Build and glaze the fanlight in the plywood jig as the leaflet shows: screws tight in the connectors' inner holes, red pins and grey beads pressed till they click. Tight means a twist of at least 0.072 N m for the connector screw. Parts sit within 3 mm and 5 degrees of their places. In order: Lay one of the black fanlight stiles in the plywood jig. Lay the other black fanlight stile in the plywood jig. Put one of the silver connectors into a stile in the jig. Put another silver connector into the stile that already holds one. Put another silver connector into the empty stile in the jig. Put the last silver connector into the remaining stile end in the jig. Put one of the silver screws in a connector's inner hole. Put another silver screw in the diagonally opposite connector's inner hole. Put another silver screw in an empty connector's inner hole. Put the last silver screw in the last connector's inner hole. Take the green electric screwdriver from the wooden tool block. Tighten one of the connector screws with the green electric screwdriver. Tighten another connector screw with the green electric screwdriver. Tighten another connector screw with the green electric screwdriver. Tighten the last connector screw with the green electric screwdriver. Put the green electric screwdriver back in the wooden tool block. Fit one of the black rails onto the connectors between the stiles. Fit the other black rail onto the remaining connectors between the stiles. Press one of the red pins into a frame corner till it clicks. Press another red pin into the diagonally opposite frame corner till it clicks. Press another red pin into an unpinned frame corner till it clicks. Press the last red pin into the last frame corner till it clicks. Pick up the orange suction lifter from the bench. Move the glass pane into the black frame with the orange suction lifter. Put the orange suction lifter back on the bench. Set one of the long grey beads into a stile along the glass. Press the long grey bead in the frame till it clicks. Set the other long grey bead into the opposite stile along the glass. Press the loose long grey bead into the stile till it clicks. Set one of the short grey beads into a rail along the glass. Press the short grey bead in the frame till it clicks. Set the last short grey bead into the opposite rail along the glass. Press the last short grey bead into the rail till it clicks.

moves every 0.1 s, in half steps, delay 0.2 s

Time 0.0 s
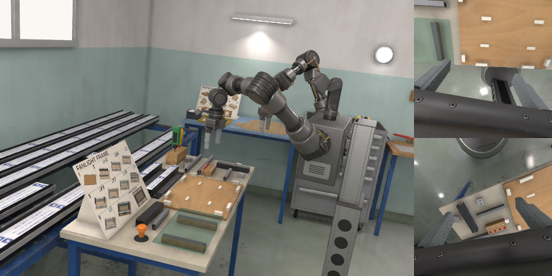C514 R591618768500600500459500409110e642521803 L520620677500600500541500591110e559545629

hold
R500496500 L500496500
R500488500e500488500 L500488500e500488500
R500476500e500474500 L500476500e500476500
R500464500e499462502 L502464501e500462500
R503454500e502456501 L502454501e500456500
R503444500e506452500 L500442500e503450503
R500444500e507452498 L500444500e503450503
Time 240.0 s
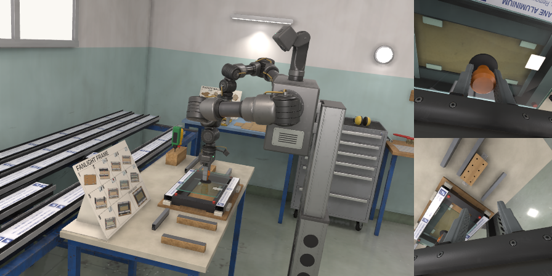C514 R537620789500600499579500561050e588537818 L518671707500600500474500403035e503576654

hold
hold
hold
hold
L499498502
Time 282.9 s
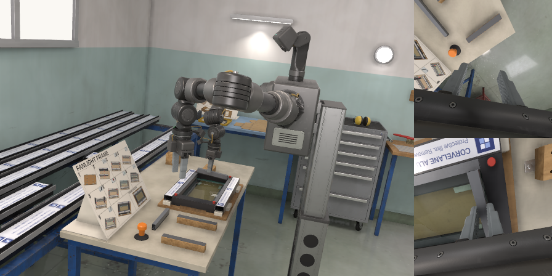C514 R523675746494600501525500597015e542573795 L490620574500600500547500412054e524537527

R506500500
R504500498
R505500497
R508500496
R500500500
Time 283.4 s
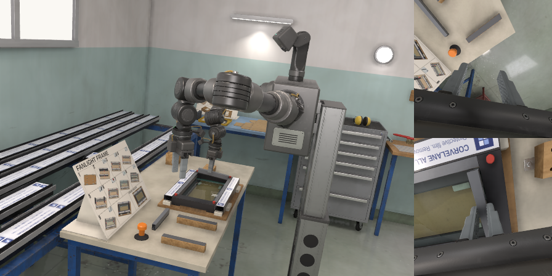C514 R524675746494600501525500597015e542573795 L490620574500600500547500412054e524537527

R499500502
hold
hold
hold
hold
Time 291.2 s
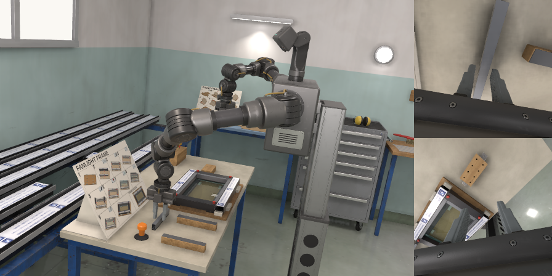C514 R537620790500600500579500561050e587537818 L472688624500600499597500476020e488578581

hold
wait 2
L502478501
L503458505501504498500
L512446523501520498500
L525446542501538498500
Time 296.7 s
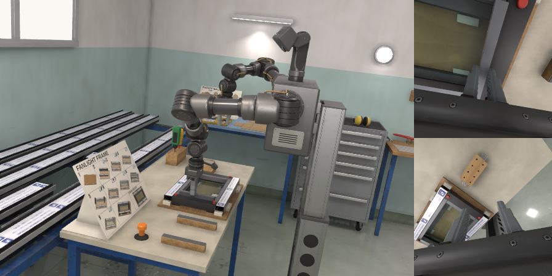C514 R537620790500600500579500561050e588537818 L504678672500600500474500403015e489569628

L500510497e501520493
L500504500
hold
hold
L500500500500500500510
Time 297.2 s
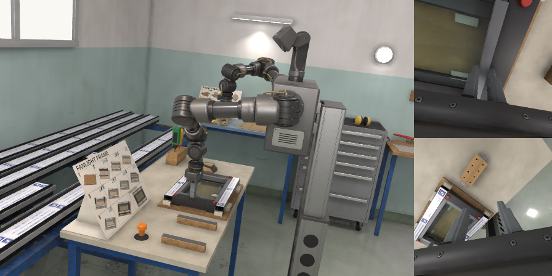C514 R536620790500600500579500561050e588537818 L504681672500600500474500403015e489574626

L500500500500500500507
hold
hold
L501498498
L501490498
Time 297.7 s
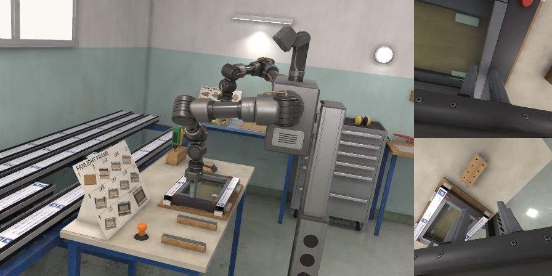C514 R537620790500600500579500561050e588537818 L504681672500600500474500403022e489574626

L503484500499500502478
L515486497
L528492498
L525498498
L513502500
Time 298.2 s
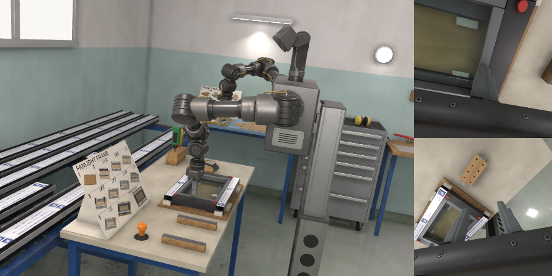C514 R536620790500600500579500561050e588537818 L506678672500600500474499403000e489572627

L503508500
L498512499
L498514499
L500516500
L503516500
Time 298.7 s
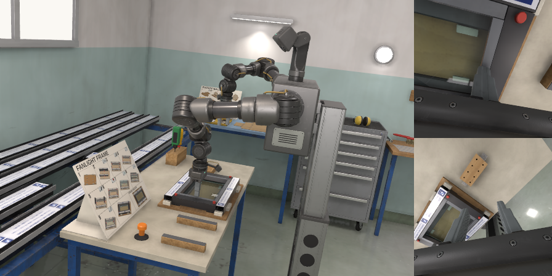C514 R536620790500600500579500561050e588537818 L509680672500600499474499403000e489573627

L501520498
hold
hold
L503488497
L501458490501500498540
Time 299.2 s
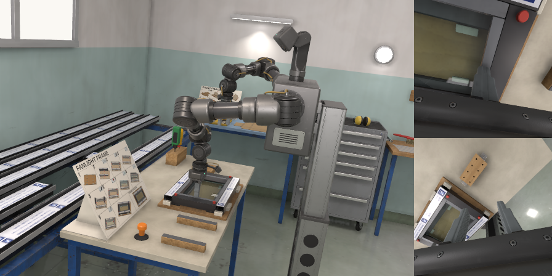C514 R537620789500600500579500561050e587537818 L509681672499600500474499403000e489575627

L492440470501500498540
L488444440500500500540e479444441
L485448415500500500540
L481446398500500500539
L476446391
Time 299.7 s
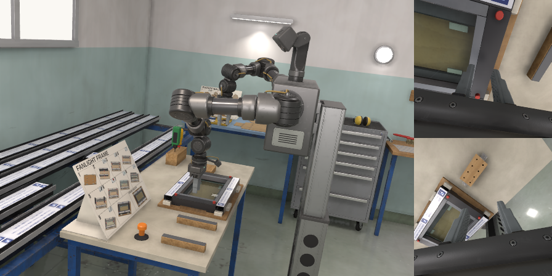C514 R537620790500600500579500561050e588537818 L507670664500600500474500403038e486567620

L477446390
L479446391e505442382
L479446394
L481450401
L484456411
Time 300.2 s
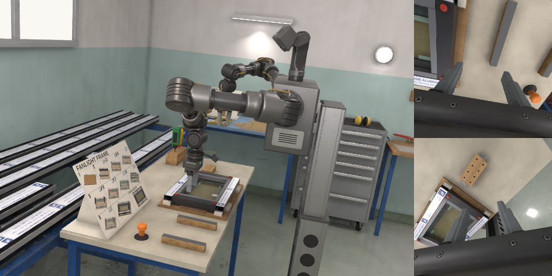C514 R536620789501600500579500561050e587537818 L502656636500600500474500403070e485553592

L485466430e527480415
L490476453e521498437
L495488475e512506463
hold
hold
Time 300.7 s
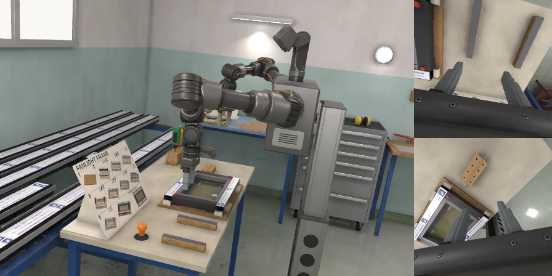C514 R537620789500600500579500561050e588537818 L498647618500600500474500403070e491546568

hold
hold
hold
hold
hold
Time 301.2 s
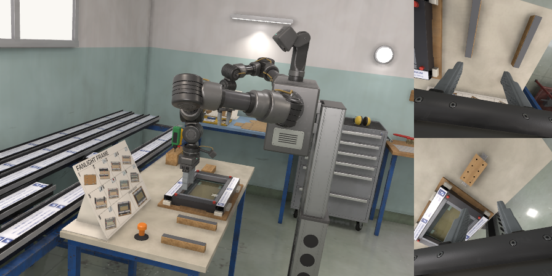C514 R537620790500600500579500561050e588537818 L498647618500600500474500403070e491546566

hold
hold
hold
hold
hold
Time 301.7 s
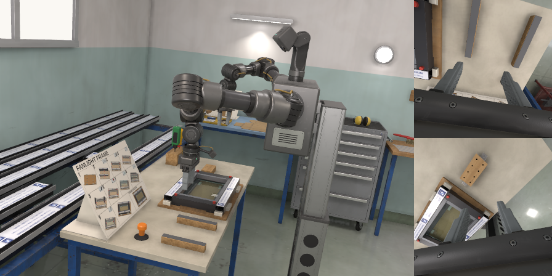C514 R537620790500600500579500561050e587537818 L498647618500600500474500403070e491546566

hold
hold
hold
hold
hold
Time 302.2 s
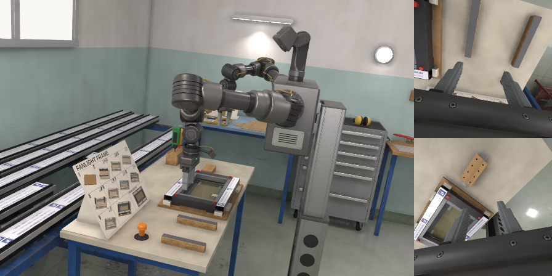C514 R537620790500600500579500561050e587537818 L498647618500600500474500403070e491546566

done
